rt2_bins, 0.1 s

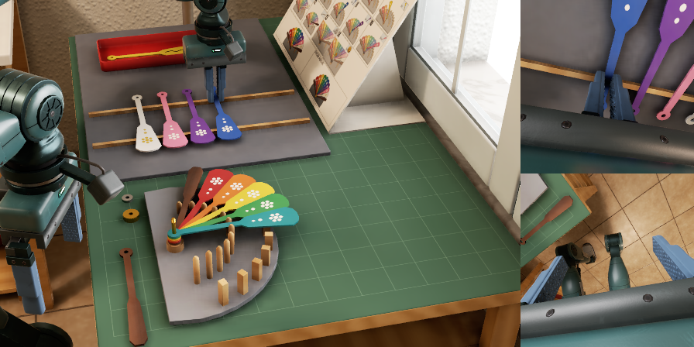R 385 -158 196, 0 0 -100, 0 -100 0, 110. L 425 537 28, -1 1 -100, -92 -38 0, 9. Base. Camera 715 -800 808, -12 81 -58, 99 15 0

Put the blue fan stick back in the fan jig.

0 128 128 128 128 128 128 0 128 128 134 128 128 128 255 128 128 128
